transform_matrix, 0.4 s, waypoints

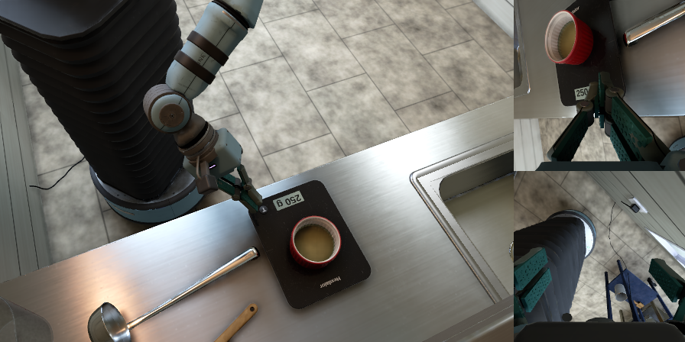R 252 -289 217, 0 0 -100, 0 -100 0, 120. L 298 616 83, -3 63 -77, 52 -65 -55, 0. Camera 562 728 704, -45 -18 -87, -45 89 4
right matrix: 1.000 0.000 0.001 0.252 0.000 -1.000 0.002 -0.289 0.001 -0.002 -1.000 0.217; gripper: 0.120
left matrix: 0.854 0.520 -0.025 0.298 0.417 -0.654 0.631 0.616 0.312 -0.550 -0.775 0.083; gripper: 0.000

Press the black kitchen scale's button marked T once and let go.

right matrix: 1.000 0.000 0.001 0.252 0.000 -1.000 0.000 -0.289 0.001 0.000 -1.000 0.217
left matrix: 0.852 0.522 -0.022 0.299 0.413 -0.647 0.640 0.641 0.320 -0.555 -0.768 0.052
